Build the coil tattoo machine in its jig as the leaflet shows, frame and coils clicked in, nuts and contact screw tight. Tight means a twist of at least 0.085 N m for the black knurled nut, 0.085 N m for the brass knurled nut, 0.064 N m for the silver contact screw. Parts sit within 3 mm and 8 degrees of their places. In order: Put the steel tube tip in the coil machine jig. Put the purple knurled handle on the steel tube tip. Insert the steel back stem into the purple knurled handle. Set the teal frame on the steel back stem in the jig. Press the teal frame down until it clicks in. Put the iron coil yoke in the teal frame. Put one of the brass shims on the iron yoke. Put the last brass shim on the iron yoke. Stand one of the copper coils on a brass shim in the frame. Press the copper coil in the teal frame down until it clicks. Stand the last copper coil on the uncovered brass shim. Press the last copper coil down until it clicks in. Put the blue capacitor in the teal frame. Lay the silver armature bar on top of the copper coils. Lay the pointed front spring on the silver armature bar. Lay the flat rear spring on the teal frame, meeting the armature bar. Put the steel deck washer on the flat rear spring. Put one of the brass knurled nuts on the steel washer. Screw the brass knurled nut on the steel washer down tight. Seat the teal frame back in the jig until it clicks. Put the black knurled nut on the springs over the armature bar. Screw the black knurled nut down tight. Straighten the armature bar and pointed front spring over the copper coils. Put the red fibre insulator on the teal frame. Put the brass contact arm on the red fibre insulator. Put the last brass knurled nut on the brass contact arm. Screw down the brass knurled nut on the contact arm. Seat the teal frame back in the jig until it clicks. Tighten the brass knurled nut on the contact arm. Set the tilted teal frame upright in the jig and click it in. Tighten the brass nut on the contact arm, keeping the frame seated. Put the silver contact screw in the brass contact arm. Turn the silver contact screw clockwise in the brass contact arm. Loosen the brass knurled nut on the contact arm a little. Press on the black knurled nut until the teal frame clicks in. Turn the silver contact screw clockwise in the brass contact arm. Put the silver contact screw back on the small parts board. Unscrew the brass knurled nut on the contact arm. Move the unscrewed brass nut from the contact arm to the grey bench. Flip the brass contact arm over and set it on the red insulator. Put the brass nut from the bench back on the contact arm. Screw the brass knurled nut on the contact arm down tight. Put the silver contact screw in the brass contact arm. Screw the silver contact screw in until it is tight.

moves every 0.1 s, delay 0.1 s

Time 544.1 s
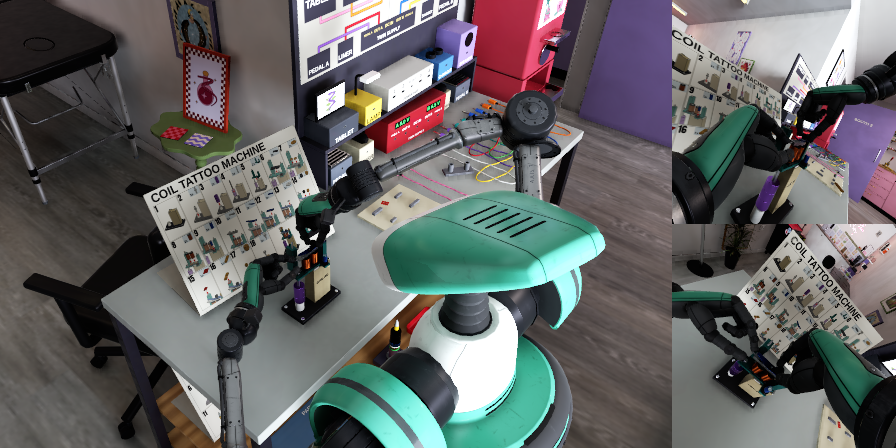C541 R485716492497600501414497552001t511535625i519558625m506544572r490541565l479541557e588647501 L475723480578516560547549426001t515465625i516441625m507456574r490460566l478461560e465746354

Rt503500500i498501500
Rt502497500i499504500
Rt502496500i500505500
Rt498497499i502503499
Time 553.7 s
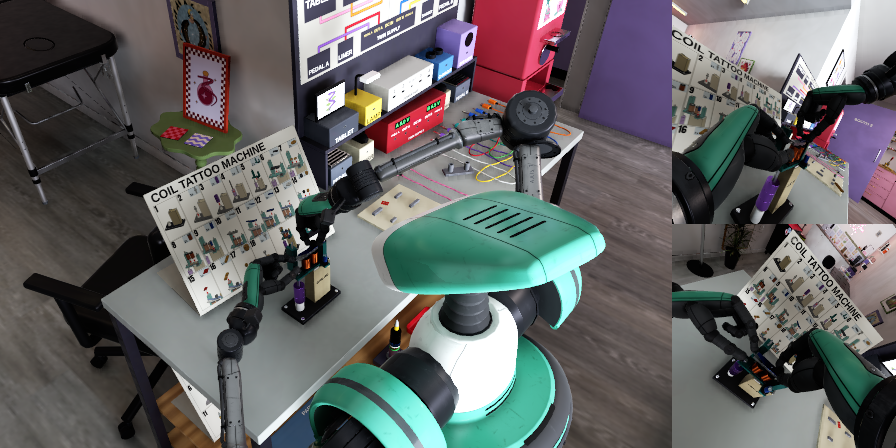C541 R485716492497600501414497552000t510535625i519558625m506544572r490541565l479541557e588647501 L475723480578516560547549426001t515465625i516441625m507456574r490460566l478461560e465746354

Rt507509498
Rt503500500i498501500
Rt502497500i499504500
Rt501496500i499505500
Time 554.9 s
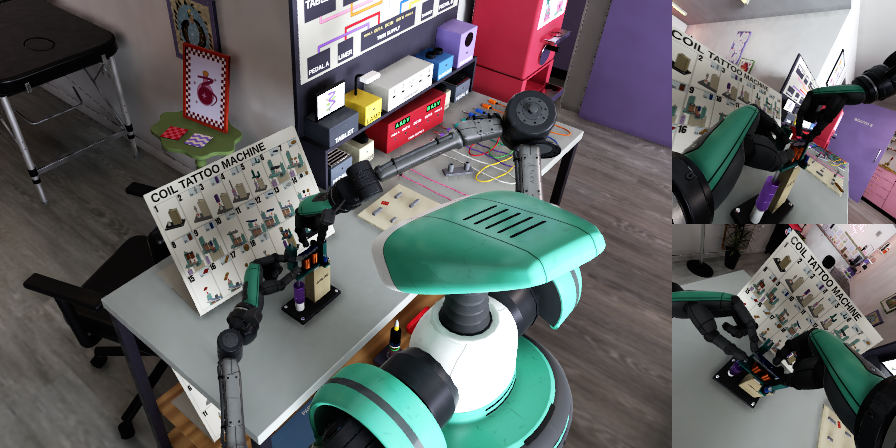C541 R485716492497600501414497552000t504538625i527556625m506544572r490541565l479541557e588647501 L475723480578516560547549426001t515465625i516441625m507456574r490460566l478461560e465746354

Rt507504500i496495499
Rt508504499i497496498
Ri497495498
Rt509505498i497495497
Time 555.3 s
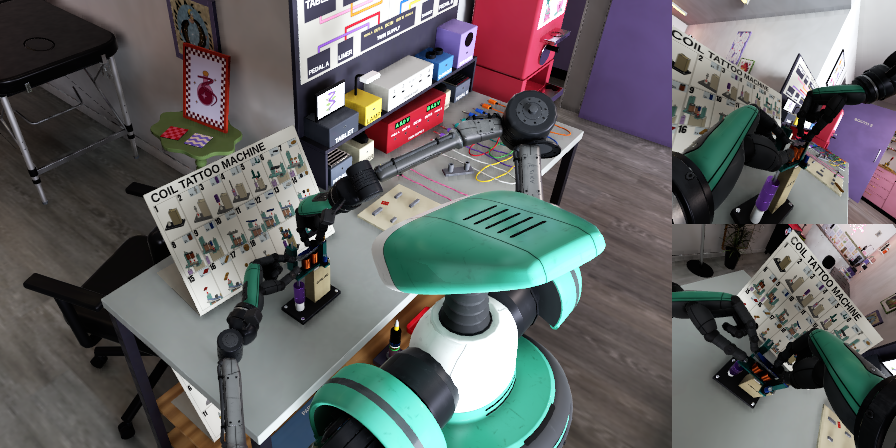C541 R485716492497600501414497552000t506539625i523556626m506544572r490541565l479541557e588647501 L475723480578516560547549426001t515465625i516441625m507456574r490460566l478461560e465746354

Ri496495498
Rt509507498i496494498
Ri496494498
Rt508508497
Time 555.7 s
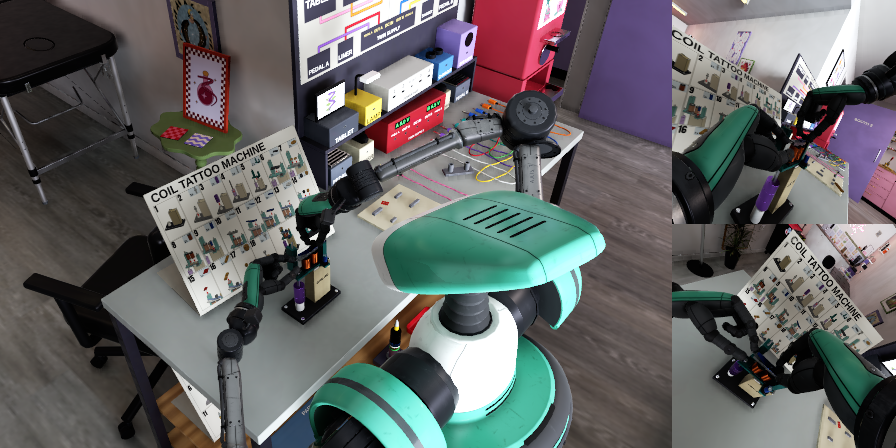C541 R485716492497600501414497552000t511536625i519558626m506544572r490541565l479541557e588647501 L475723480578516560547549426001t515465625i516441625m507456574r490460566l478461560e465746354

hold
Rt502498500i499502500
Rt501496500i499505500
Rt499496500i500505500
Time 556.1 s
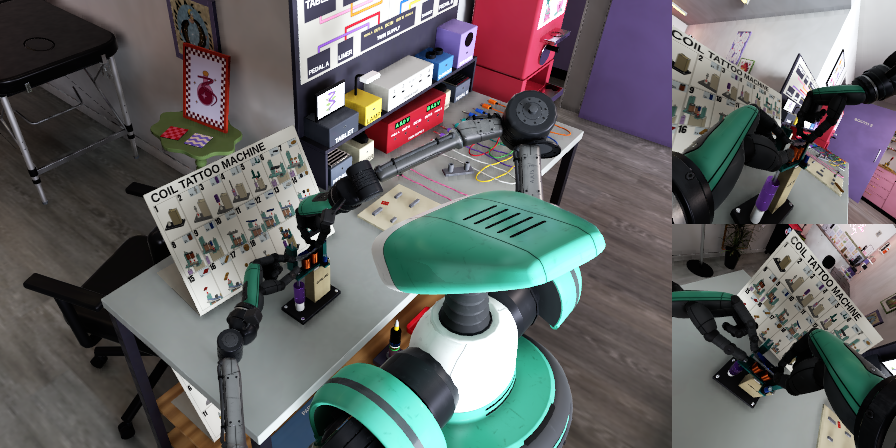C541 R485716492497600501414497552002t515534625i516559626m506544572r490541565l479541557e588647501 L475723480578516560547549426001t515465625i516441625m507456574r490460566l478461560e465746354

Rt495498500i505503500
Rt490502500i510499500
Rt488506500i511495500
Rt492507499i507493499
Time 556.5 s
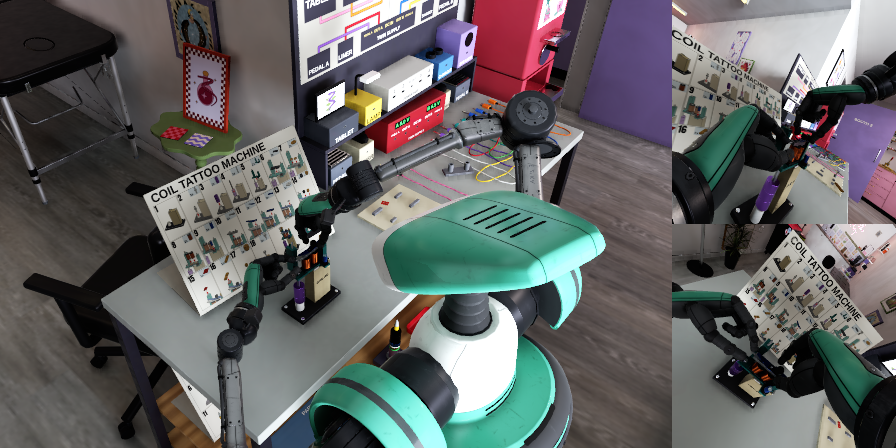C541 R485716492497600501414497552008t510531625i521563626m506544572r490541565l479541557e588647501 L475723480578516560547549426001t515465625i516441625m507456574r490460566l478461560e465746354

Rt499508499i501493499
Rt506508499i497492498
Rt507509499i495491498
Rt508505500i497495499
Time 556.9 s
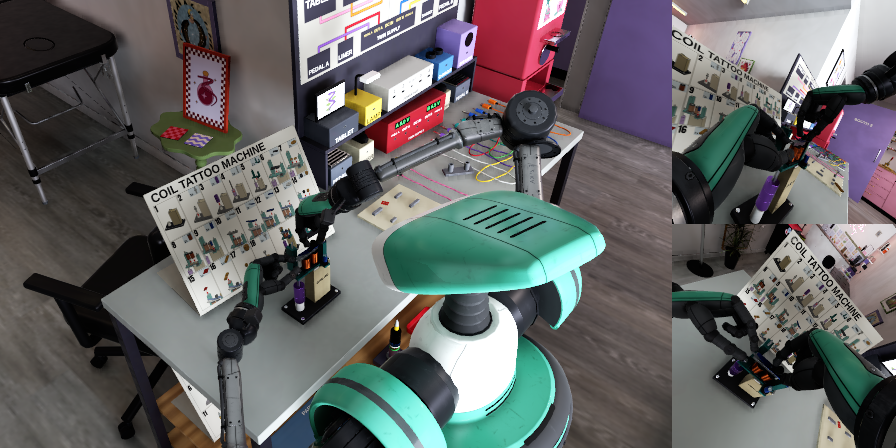C541 R485716492497600501414497552000t505539624i526555625m506544572r490541565l479541557e588647501 L475723480578516560547549426001t515465625i516441625m507456574r490460566l478461560e465746354

Rt507504500i497496499
Rt508504499i497496498
Rt508504499i496495498
Rt508505498i496495497
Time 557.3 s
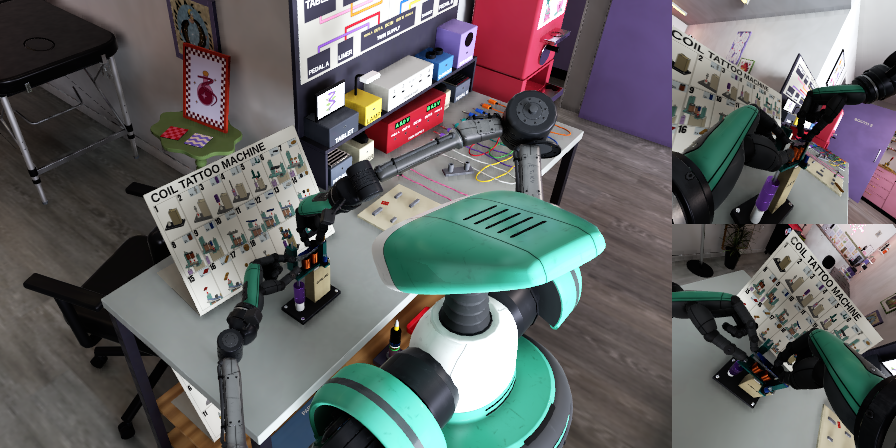C541 R485716492497600501414497552000t507538625i523556626m506544572r490541565l479541557e588647501 L475723480578516560547549426001t515465625i516441625m507456574r490460566l478461560e465746354

Rt509506498i496494497
Ri497494497
Rt508508498i497493498
Rt507509497
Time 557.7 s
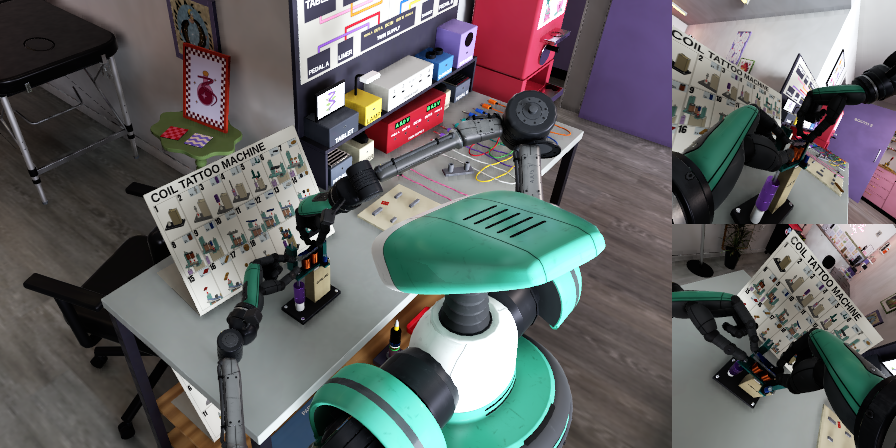C541 R485716492497600501414497552001t512535625i518558625m506544572r490541565l479541557e588647501 L475723480578516560547549426001t515465625i516441625m507456574r490460566l478461560e465746354

Rt503499499i498502500
Rt502496500i499504500
R500500500i500505500
Rt497498500i503503500
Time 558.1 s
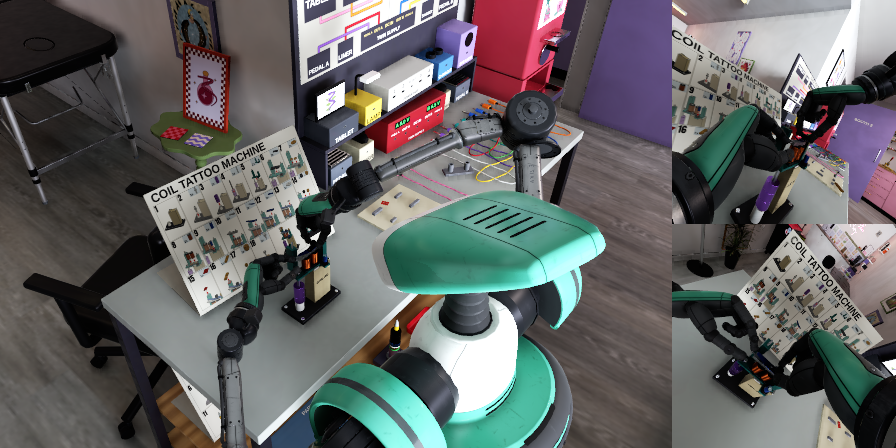C541 R485716492497600501414497552004t515533625i515560626m506544572r490541565l479541557e588647501 L475723480578516560547549426001t515465625i516441625m507456574r490460566l478461560e465746354

Rt492501500i508500500
Rt489504500i511496500
Rt490506500i510494500
Rt496507499i504494499
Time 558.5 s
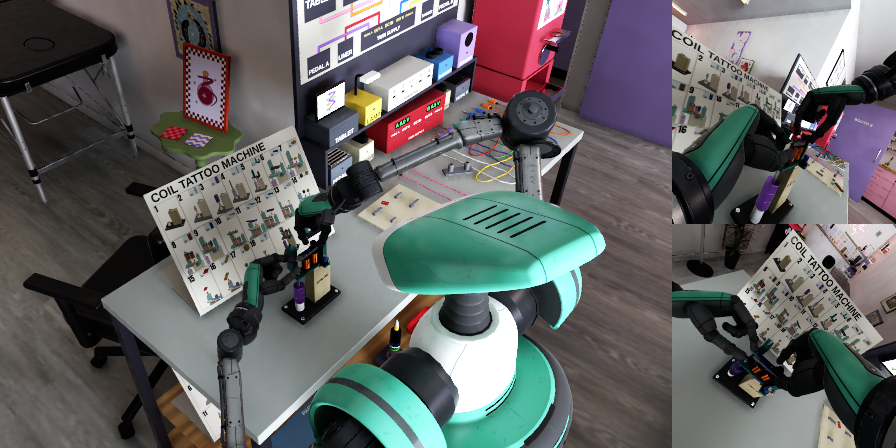C541 R485716492497600501414497552006t508532625i523562626m506544572r490541565l479541557e588647501 L475723480578516560547549426001t515465625i516441625m507456574r490460566l478461560e465746354

Rt503508499i498492498
Rt507509499i495491498
Rt508505500
Ri496495499
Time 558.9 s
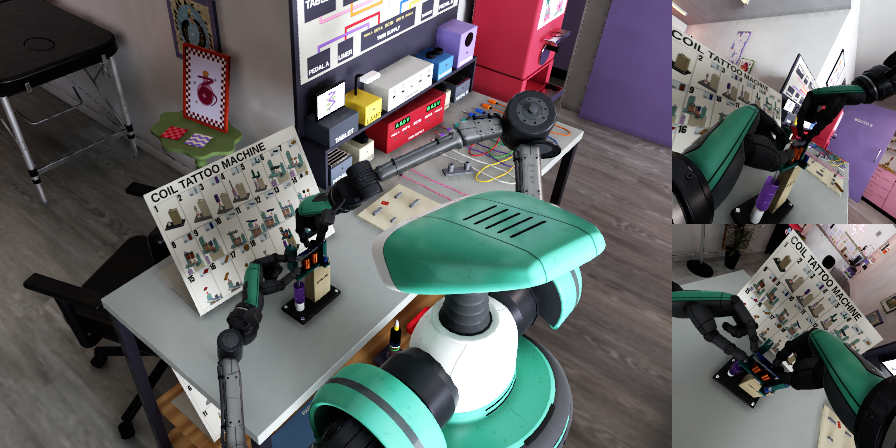C541 R485716492497600501414497552000t505540625i526554625m506544572r490541565l479541557e588647501 L475723480578516560547549426001t515465625i516441625m507456574r490460566l478461560e465746354

Rt507504499i496496498
Rt507504499
Rt508505498i496495497
Rt509506498
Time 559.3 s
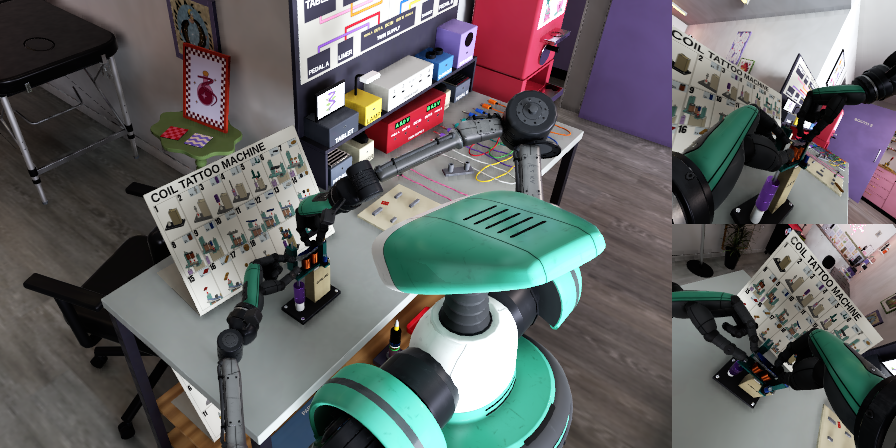C541 R485716492497600501414497552000t507538625i523556626m506544572r490541565l479541557e588647501 L475723480578516560547549426001t515465625i516441625m507456574r490460566l478461560e465746354

Rt509507498i496494498
Rt509508498i497494498
Rt508509497
Rt504500500i498501500
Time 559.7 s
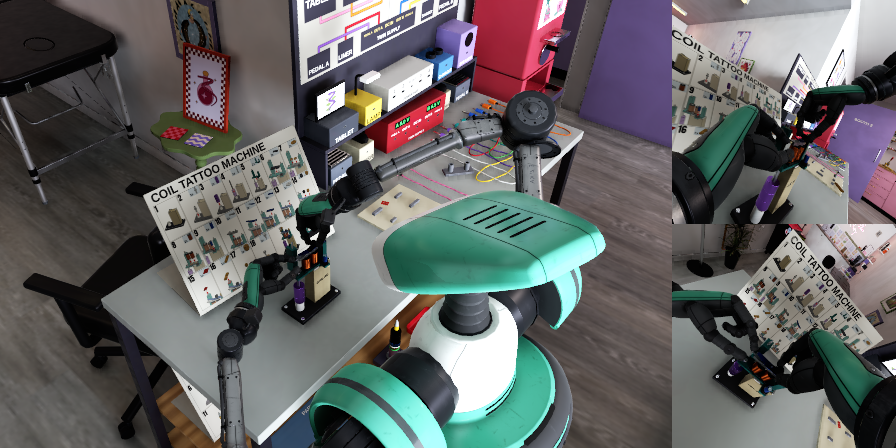C541 R485716492497600501414497552001t512535625i518558626m506544572r490541565l479541557e588647501 L475723480578516560547549426001t515465625i516441625m507456574r490460566l478461560e465746354

Rt502498500i498503500
Rt502496500i499505500
Rt499497499i501504499
Rt494499499i506502499
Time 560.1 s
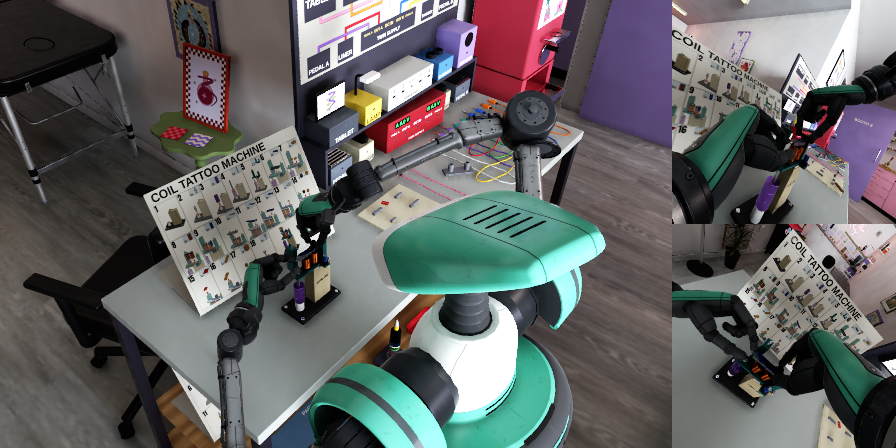C541 R485716492497600501414497552005t515532625i515561626m506544572r490541565l479541557e588647501 L475723480578516560547549426001t515465625i516441625m507456574r490460566l478461560e465746354

Rt489503500i510498500
Rt489506500i511495500
Rt493507500i506493500
Rt500508499i500493499
